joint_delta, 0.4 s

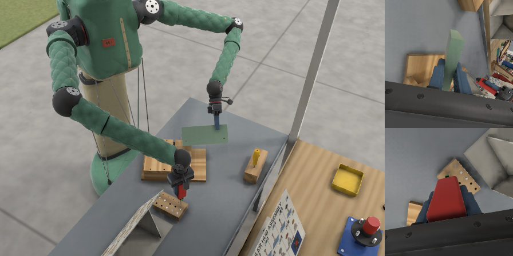R joints 96 23 -123 75 -75 62 53, 925 -120 200, 0 -1 -100, -10 -99 1, 42. L joints 42 66 -67 123 36 -43 -52, 695 273 184, 61 -35 -71, 61 -36 71, 18. Torso joints 850. Base. Camera 1763 -688 1612, -57 42 -71, 58 81 2

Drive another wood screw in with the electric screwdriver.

R523510508519505517505490 L499503501503500504503482
